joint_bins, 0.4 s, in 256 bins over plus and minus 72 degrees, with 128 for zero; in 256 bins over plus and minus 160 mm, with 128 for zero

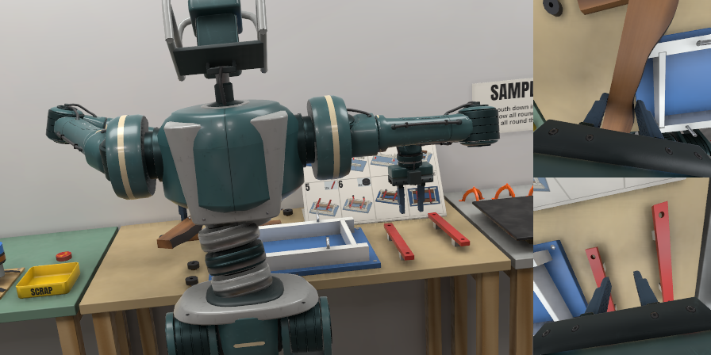R joints 102 93 -115 111 -95 78 17, 336 -462 988, -1 0 -100, 4 -100 0, 40. L joints 102 40 -111 130 -91 74 67, 321 127 1022, 0 1 -100, -37 -93 0, 47. Torso joints 492. Base. Camera -1257 -45 1550, 96 -2 -26, -4 -99 -9

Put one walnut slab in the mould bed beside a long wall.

124 127 130 100 134 125 99 93 125 95 135 109 134 127 97 87 126 128 128 128
